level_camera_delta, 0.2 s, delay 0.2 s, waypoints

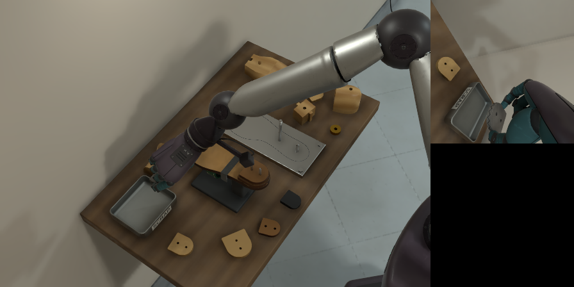R -167 1017 666, -44 84 33, -59 0 -81, 26, tips 15 18 124, 15 75 125, 6 45 63, -10 42 56, -22 42 51. Camera 1158, -4 80 59, 100 5 0

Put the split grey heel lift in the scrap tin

R442588501500500501485t501517497i502483496m500500500r500500500l500500500
